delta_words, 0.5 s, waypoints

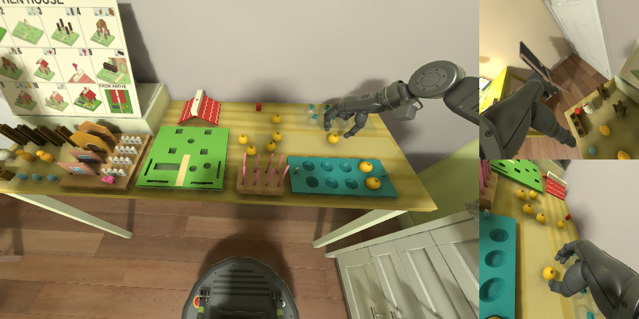R 308 389 386, 0 100 0, -78 0 62, 42, tips 15 18 124, 24 75 125, 7 75 125, -10 40 66, -21 39 60. L -713 285 273, 0 100 0, 99 0 -11, 96, tips 15 12 123, 21 -106 124, 4 -106 125, -13 -107 122, -28 -104 102. Base. Camera 1242, 0 82 58, 100 0 0

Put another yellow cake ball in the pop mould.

R down 28 near 1 close 7t500506500i500495500m500495500r500500500l500500499 L right 0 B500500500
